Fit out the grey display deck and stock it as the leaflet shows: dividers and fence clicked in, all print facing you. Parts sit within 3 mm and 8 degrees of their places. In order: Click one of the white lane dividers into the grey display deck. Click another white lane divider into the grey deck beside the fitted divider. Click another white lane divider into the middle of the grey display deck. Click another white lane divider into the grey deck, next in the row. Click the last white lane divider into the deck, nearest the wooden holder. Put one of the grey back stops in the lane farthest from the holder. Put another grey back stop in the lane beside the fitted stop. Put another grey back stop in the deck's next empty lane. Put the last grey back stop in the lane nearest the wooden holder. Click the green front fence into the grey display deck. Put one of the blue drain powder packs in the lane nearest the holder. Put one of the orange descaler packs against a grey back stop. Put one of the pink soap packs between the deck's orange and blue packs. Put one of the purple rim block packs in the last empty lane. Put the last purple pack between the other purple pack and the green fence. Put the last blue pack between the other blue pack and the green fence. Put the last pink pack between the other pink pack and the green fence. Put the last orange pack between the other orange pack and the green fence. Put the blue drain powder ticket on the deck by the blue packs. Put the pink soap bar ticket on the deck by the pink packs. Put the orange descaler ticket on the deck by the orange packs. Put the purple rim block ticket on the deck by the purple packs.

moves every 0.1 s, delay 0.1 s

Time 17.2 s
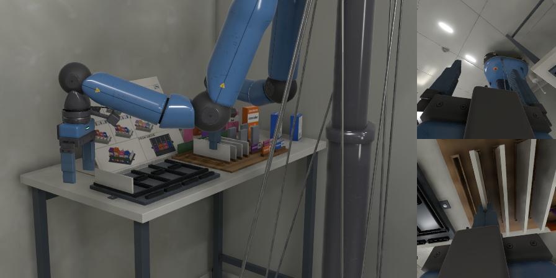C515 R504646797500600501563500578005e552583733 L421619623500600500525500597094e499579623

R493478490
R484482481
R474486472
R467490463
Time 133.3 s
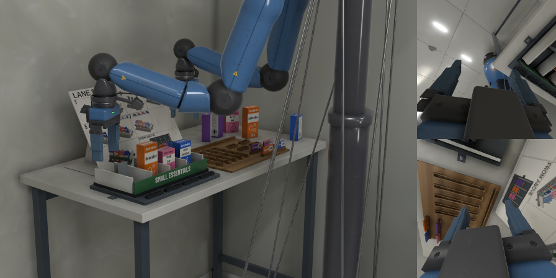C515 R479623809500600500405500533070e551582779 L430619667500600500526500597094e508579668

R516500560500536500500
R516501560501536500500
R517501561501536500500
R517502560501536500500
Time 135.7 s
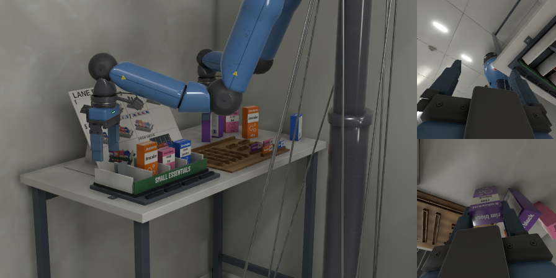C515 R496639873500600500509500600055e541573807 L430619667500600500526500597094e508579668

R500498500
R500489500
R500479499
R497475493500497501500
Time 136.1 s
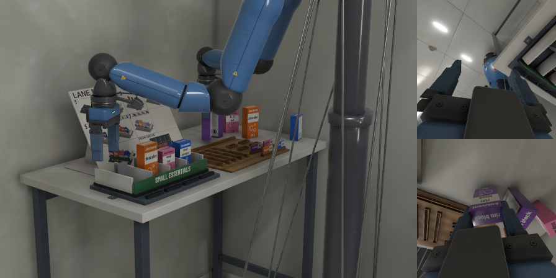C515 R496635873500600500509500600055e542573807 L430619668500600500526500597094e508579668

R494475484500493501500
R488476469500486502500
R481476456500480503500
R478477449501477503500
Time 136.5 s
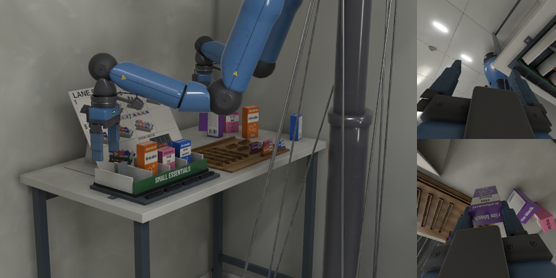C515 R491624860497600500488499599055e543577799 L430619668500600500526500597094e508579668

R477479445501475504500
R477481444500474504500
R476482444501474504500
R476483444502474504500
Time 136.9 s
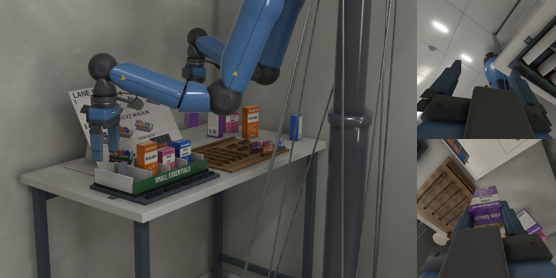C515 R481615836491600501452495587055e546580788 L430619667500600500526500597094e508579668

R476484443502474504500
R475485443502474504500
R476485443503474503500
R476486443504474503500
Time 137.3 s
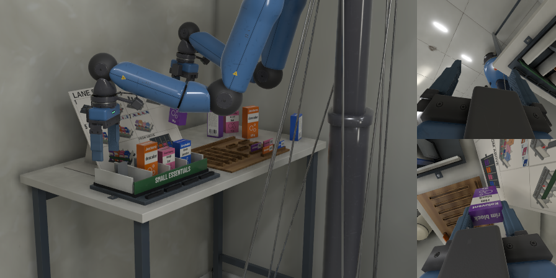C515 R471608810485599501422488561055e546581780 L430619667500600500526500597094e508579668

R475487442504473504500
R475487442504473503500
R476487443504473503500
R476488443505473502500
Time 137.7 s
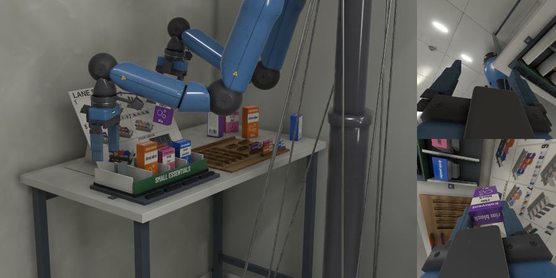C515 R462603788481598501406482529055e544581776 L430619667500600500526500597094e508579668

R475489442506473501500
R475490441506473501500
R476491442506473500500
R477492442506473498500
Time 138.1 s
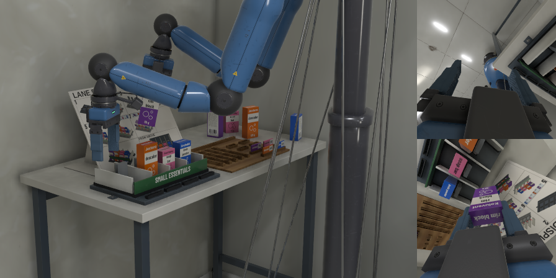C515 R451598762479598502403480486055e535578770 L430619668500600500526500597094e508579668

R478494442506472497500
R479498442505472496500
R480503444504473494500
R485511452503477493500
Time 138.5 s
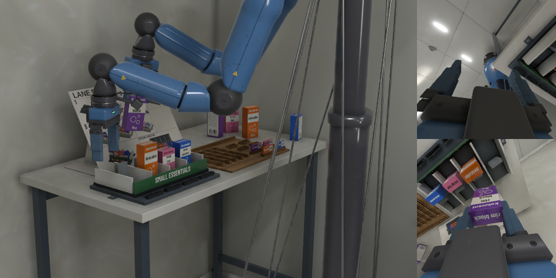C515 R441597733486599503419490441055e519569756 L430619667500600500526500597094e508579668

R490518461501482493500
R496529470499486493500
R500538477498489493500
R502540485498493495500
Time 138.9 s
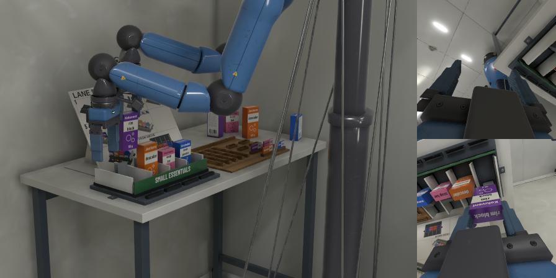C515 R439610719497600502435499424055e513563749 L430619667500600500526500597094e508579668

R503535492498496497500
R502525497
R501514499
R500505500
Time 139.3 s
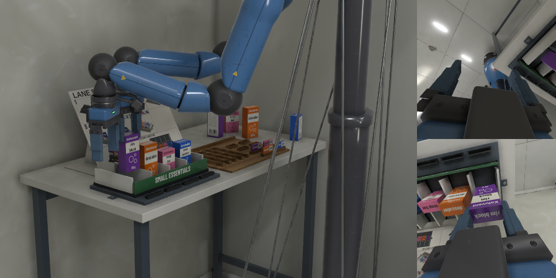C515 R439621716500600500438500422055e513563749 L430619667500600500526500597094e508579668

hold
hold
hold
R499508502501500501500
R499517502502500501500
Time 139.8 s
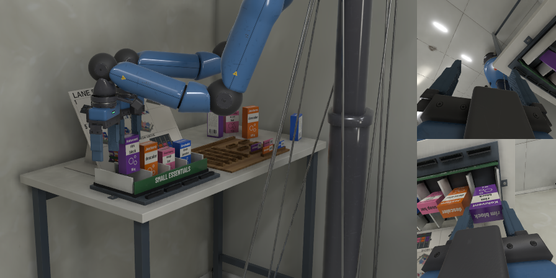C515 R439622716499600500437500422055e513563749 L430619667500600500526500597094e508579668

R499524501
R499527501
R500522501
R501513500
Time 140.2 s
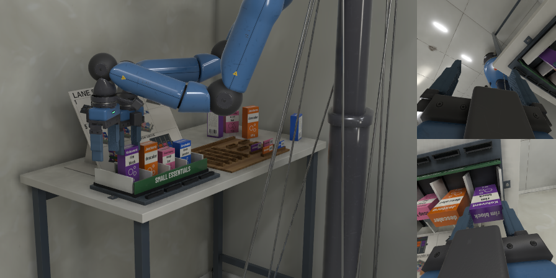C515 R439633717499600502437501422055e511562748 L430619667500600500526500597094e508579668

R501506500
hold
hold
R500500500500500500500
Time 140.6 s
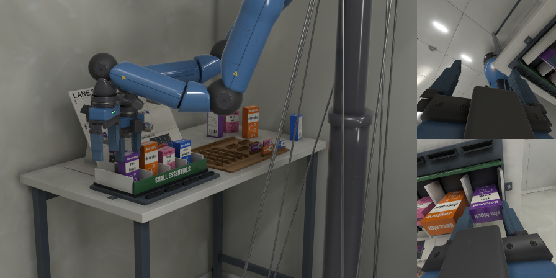C515 R439635717498600501437500422055e512562748 L430619667500600500526500597094e508579668

R500501500500500500510
R500501500500500500507
hold
hold
R500497500
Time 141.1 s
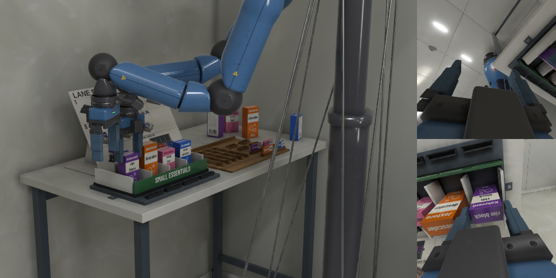C515 R439635717498600502437500422062e512562748 L430619667500600500526500597094e508579668

R500489500
R501480501
R502472507
R503468515501500499500
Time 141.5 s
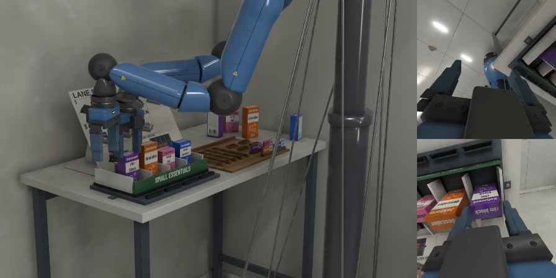C515 R439629717498600501438500422062e513564749 L430619667500600500526500597094e508579668

R505466527502501499500
R509468539503502499500
R513475549502505499500
R517482555502509500512
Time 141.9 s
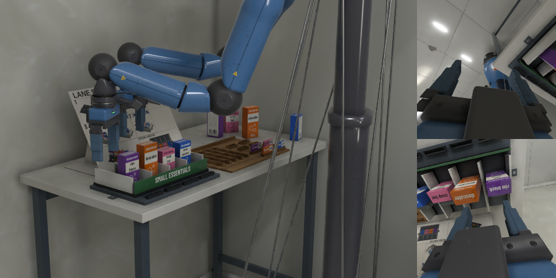C515 R441616728499600504436502423062e516567754 L430619667500600500526500597094e508579668

R520490558501512501500
R521496558500513502500
R522500558500513502500
R523502558500514502500
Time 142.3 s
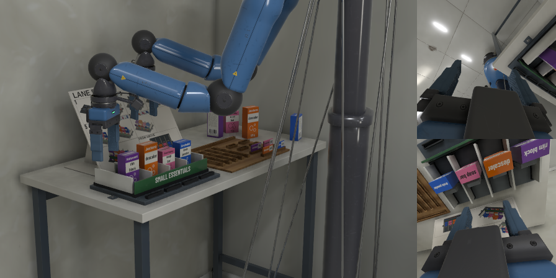C515 R450611757497600505423501436066e529576767 L430619668500600500526500597094e508579668

R523504558500515502500
R524505558499515501500
R524505558499515501500
R524505557499515501500
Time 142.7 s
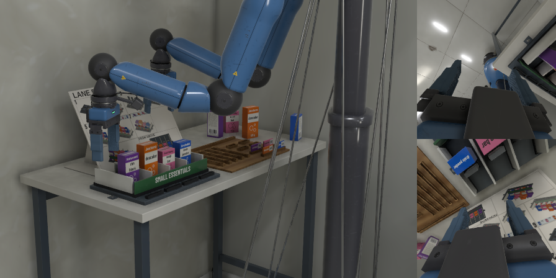C515 R459612779495600504412498453074e537579773 L430619667500600500526500597094e508579668

R524506557499515500500
R525506558500515500500
R525506558500515500500
R524506557499516500500
